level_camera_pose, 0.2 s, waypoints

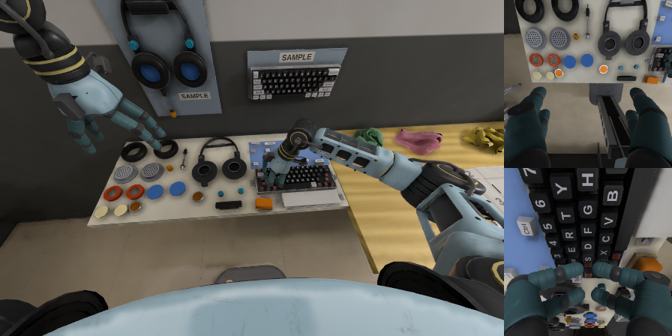R 56 520 323, -35 94 -3, 8 0 -100, 9, tips 18 -13 109, 19 13 110, -19 12 108, -19 -11 108. L -265 256 250, 0 100 0, 100 0 8, 112, tips 19 66 131, 19 -66 131, -19 -66 131, -19 66 131. Camera 558, 0 82 57, 100 0 0
R514630331465594497508500400009t500500500i500500500m500500500r500500500 L434564313500600500600500508112t500500500i500500500m500500500r500500500

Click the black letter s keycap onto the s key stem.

R514630331465594497508500400000t500505500i500495500m500496501r500504501
